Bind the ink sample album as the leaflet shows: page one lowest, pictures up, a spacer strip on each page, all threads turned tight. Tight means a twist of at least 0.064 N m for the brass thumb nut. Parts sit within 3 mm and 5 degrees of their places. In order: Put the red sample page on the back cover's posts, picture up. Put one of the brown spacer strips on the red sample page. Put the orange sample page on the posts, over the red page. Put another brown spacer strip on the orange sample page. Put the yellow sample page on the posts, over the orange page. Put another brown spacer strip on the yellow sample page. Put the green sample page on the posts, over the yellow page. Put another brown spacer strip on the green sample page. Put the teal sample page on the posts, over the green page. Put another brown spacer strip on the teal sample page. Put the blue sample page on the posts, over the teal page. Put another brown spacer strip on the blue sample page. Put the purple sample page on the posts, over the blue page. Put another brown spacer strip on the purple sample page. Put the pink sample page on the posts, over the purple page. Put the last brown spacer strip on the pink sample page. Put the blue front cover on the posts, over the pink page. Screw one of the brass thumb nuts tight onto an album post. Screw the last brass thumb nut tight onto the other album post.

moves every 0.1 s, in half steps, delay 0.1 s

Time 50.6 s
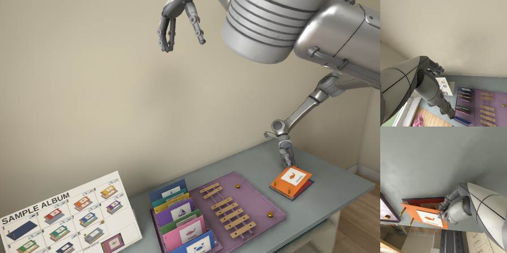C523 R601661448485515402518598512000t517544634i525556636m507557635r489557632e676576491 L498497405500600500587500451103t509510633i525388635m506387635r489387631e529494317

Rt497519492
R499498498t497519492
Rt497517494i498489496r500498499
Rt499507498i499495499m500499500r500499500
Rt500499500i499500500m500501500r500501500
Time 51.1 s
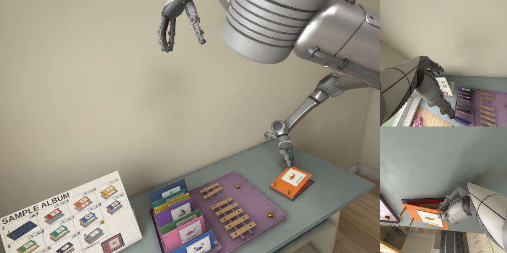C523 R601662448485515402518598513000t517543634i525557636m507557635r489557632e676577491 L498497405500600500587500451103t509510633i525388635m506387635r489387631e529494317

Ri500501500
Rm500501500r500501500
Rt500500499i500501500m500501500r500501500
Rt500498500i500502500m500503500r500503500
Rt499494500i500508500m500506500r500507500
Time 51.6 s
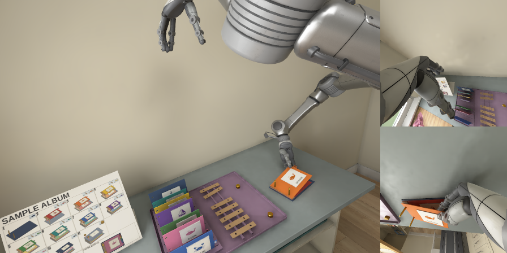C523 R601662448485515402518598513001t517541634i525559637m507559635r489559632e676577491 L498497405500600500587500451103t509510633i525388635m506387635r489387631e529494317

Rt499491500i500511499m500509500r500509499
Rt498491500i500511499m500510500r500509499
Ri500506499r500507500
Rm499507501
Rm499507501
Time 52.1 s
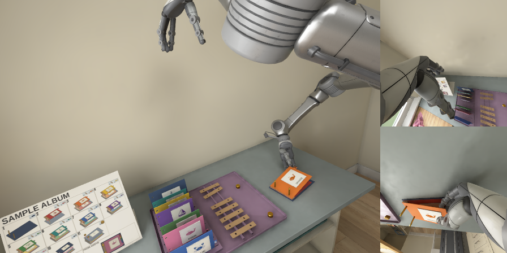C523 R601661448485515402518598513022t515531634i525571635m507567634r489571631e676576491 L498497405500600500587500451103t509510633i525388635m506387635r489387631e529494317

Rm499507501
R503502497502500499500m500507501
R505500495507498496500m500508502
R504500493512498492500m500508502
R501500489518498489500m500507501
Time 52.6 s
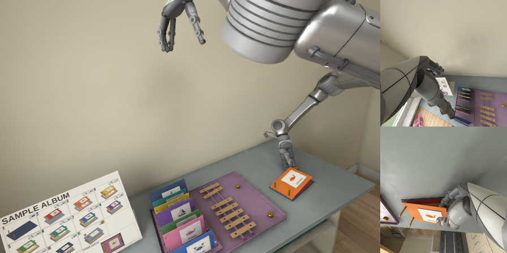C523 R601661448486520403519597517025t515530634i525571635m506572635r489572632e675575491 L498497405500600500587500451103t509510633i525388635m506387635r489387631e529494317

R501498487520496484500
R501496487524496483500
R505496488526494482500
R514496490525494485500m500498500
R524496491522494490500m500495500
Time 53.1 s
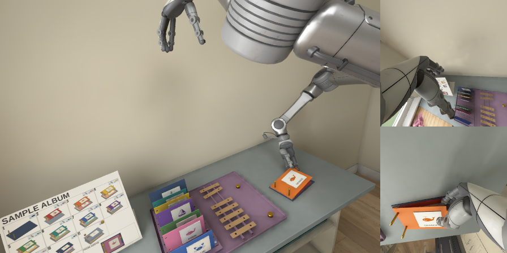C523 R602662446493541409531588537028t515530634i525571635m506577636r489572632e669569493 L498497405500600500587500451103t509510633i525388635m506387635r489387631e529494317

R535498492517496495500m500495499
R542498494510496499500
R541492497505494509500
R537482498501494518500m500499500
R521462494501494518500
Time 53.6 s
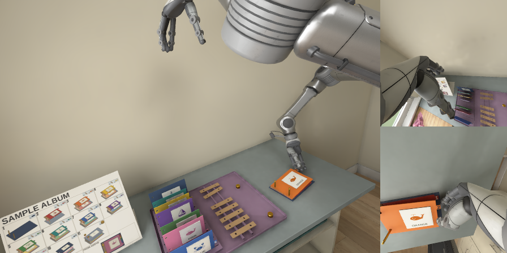C523 R611662445496550414528583548025t515530634i525571635m506572635r489572632e672562494 L498497405500600500587500451103t509510633i525388635m506387635r489387631e529494317

R502442491502494516500
R462442484512490511500e479466506
R424456476523486508500
R395474466531482506500
R379486462535480507500
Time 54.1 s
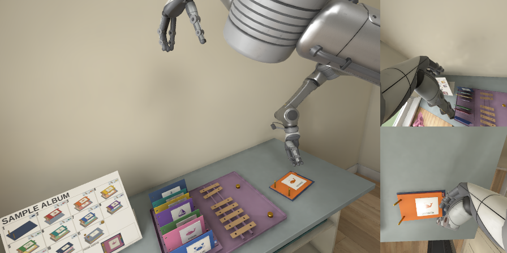C523 R603650442497560420513580559025t515530634i525571635m506571635r489572632e672554495 L498497405500600500587500451103t509510633i525388635m506387635r489387631e529495317

R374492459538478508500
R373494457540478509500
R375494457540480509500
R375494457540480509500
R373494457540480509500
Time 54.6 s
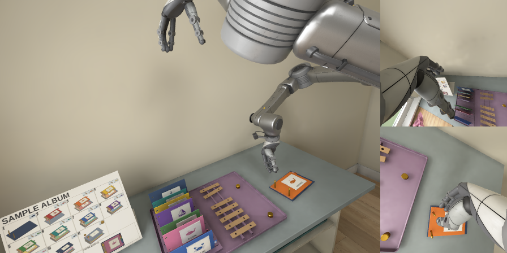C523 R570650432505583444494556583025t515530634i525571635m506571635r489572632e635558490 L498497405500600500587500451103t509510633i525388635m506387635r489387631e529494317

R373496457540480509500
R375496455540478509500
R377498456541478511500
R377498456541480511500
R382500459538480510500
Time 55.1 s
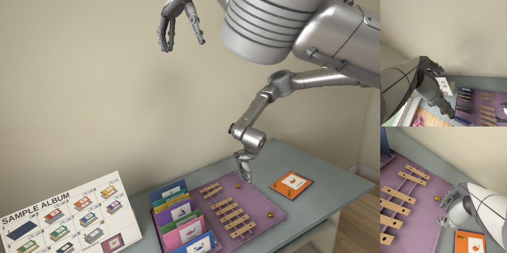C523 R537650422505597477472523593025t515530634i525571635m506571635r489572632e600557468 L497497405500600500587500451103t509510633i525388635m506387635r489387631e529494317

R400512464534484509500
R426526473526488509500
R456532485516492506500
R484532494
R500522500
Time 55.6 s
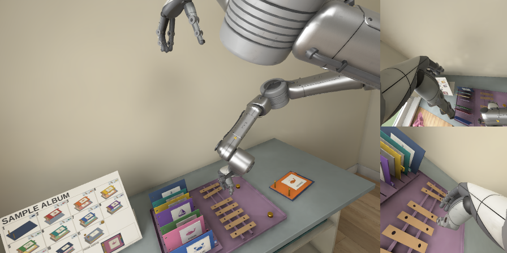C523 R516655416501600500461500592025t515530634i525571635m506571635r489572632e582560444 L497497404500600500587500451103t509510633i525388635m506387635r489387631e529494317

R504508501
R502500501501500502500
hold
hold
R504506501
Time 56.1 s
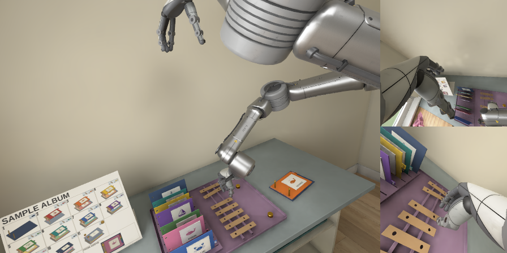C523 R516657416500600500461500592025t515530634i525571635m506571635r489572632e582562442 L498497405500600500587500451103t509510633i525388635m506387635r489387631e529494317

R504516501
R505530503
R503538503
R504538501
R504530501
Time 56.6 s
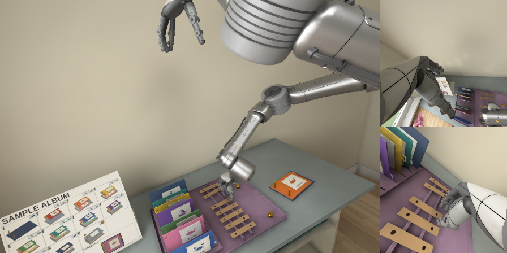C523 R516664417500600500461500592025t515530634i525571635m506571635r489572632e582566441 L498497405500600500587500451103t509510633i525388635m506387635r489387631e529494317

R502520499
R502512499
hold
hold
R502500501
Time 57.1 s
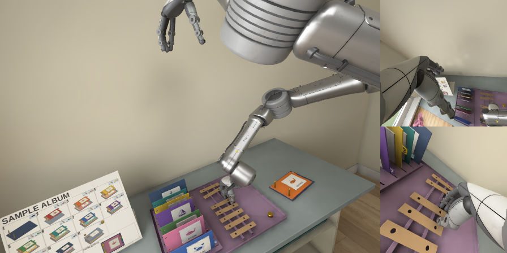C523 R516668417500600500461500592025t515530634i525571635m506571635r489572632e582570439 L498497405500600500587500451103t509510633i525388635m506387635r489387631e529494317

hold
hold
Ri500500501
Rt500501500
hold
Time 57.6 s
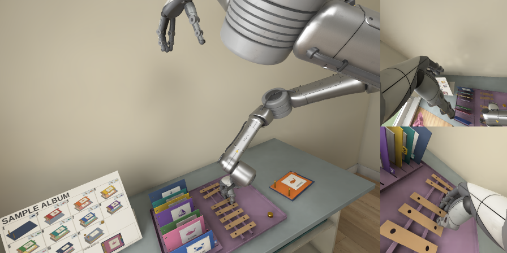C523 R516668417500600500461500592025t515530634i525571636m506571635r489572632e582570439 L498497405500600500587500451103t509510633i525388635m506387635r489387631e529494317

hold
R502500499t501504500i500495500m500497500r500496500
Rt501506500i500493499m500496500r500494500
Ri500492499m500495500r500494500
R503500497t501505500i500492499m500495500r500494500
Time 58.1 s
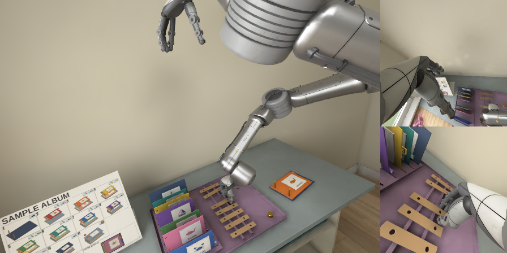C523 R516668417500600500461500592018t516533635i525567636m506568635r489567632e582570439 L498497405500600500587500451103t509510633i525388635m506387635r489387631e529494317

Rt500504499i500497499m500499500r500495500
Rt501512496i499493497m500498498
Rt502519493i498489496m500496497
Rt502520493i498488496m500494497
Rt502519494
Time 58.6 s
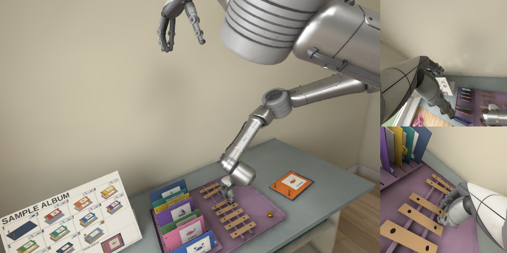C523 R516669417500600500461500592015t516536634i525566636m506568635r489562632e582570439 L498497405500600500587500451103t509510633i525388635m506387635r489387631e529494317

Rt502519494
R502498499t502519494
R502494499t502519494
R502482499t501519494
R504466499t501518494i498487496
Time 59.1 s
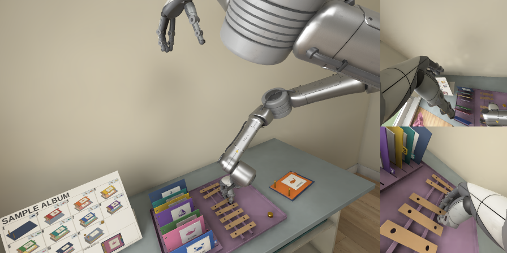C523 R516668417500600500461500592015t516536634i525566636m507568635r489562632e582570439 L497497405500600500587500451103t509510633i525388635m506387635r489387631e529494317

R510446499500504500500t501518494
R520432498500510500500t501518494
R543438496500524500500t501518494
R567456493500540500500t501518494
R587474490500552500500t501518494
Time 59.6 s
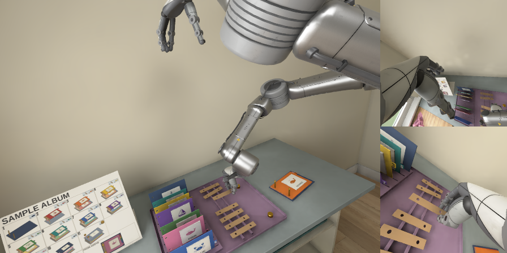C523 R522654416499600500473499596015t516536634i524566636m507568635r489562632e582561444 L498497405500600500587500451103t509510633i525388635m506387635r489387631e529494317

R597484491499558498500t501518494
R603490489499560498500t501518494
R603492489499562498500t501518494e510506514
R603492489499562498500t501518494e499482504
R603490489499562496500t501518494e500474508
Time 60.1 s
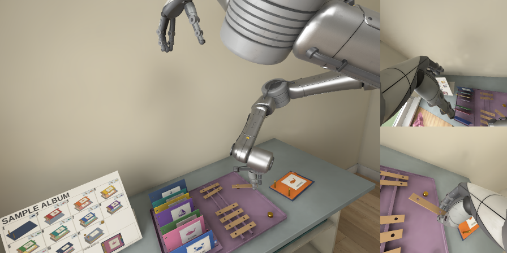C523 R550650414498600500530501595015t516536634i524566636m507568635r489562632e586560449 L498497405500600500587500451103t509510633i525388635m506387635r489387631e529494317

R603490489499562496500t501518494e509490516
R601490490499562496500t501518494e515494523
R601492490499560496500t501518494e524502533
R595494492499556496500t501518494
R577506493499546496500t501518494
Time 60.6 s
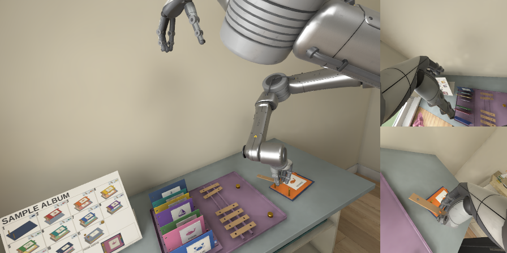C523 R574648412498600501572501570015t516536634i524566636m507568635r489562632e589558455 L498497405500600500587500451103t509510633i525388635m506387635r489387631e529494317

R552516493499532498500t501518494
R528520496499516498500t501518494
R510516497499506498500t501518494i499487495
R503510497t501518494
Rt501518494
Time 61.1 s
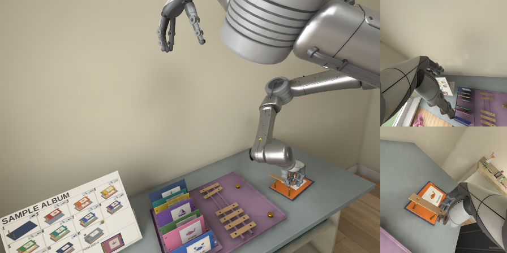C523 R583652411500600500584500554015t516536634i525566636m507568635r489562632e594563460 L498497405500600500587500451103t509510633i525388635m506387635r489387631e529494317

Rt501518494i498488496
Rt501518494
Rt501518494
Rt501518494
R502498501t501518494
Rt501518494
Rt501518494
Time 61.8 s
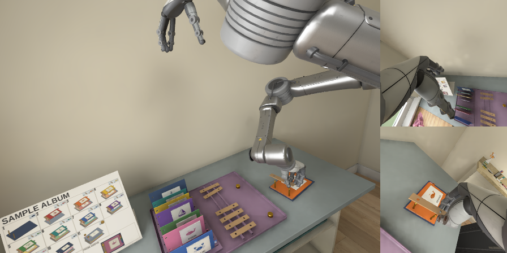C523 R583652411500600500584500554015t516536634i525566636m507568635r489562632e594564460 L498497405500600500587500451103t509510633i525388635m506387635r489387631e529494317

R502500499t500518494
Rt500518494
Rt500518494
R502502499500502500500t500518494
R501508498501504498500t500518494
R501514498503506495500t500518494
R501520498503508495500t500518494
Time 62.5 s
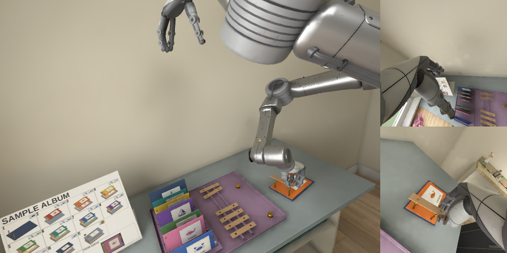C523 R583654411501600501585498552015t516536634i525566636m507568635r489562632e594565460 L498497405500600500587500451103t509510633i525388635m506387635r489387631e529494317

R501524498503508497500t500518494
R501522498t500518494
R499516498t500518494
R500514500t500518494
R502512499t500518494
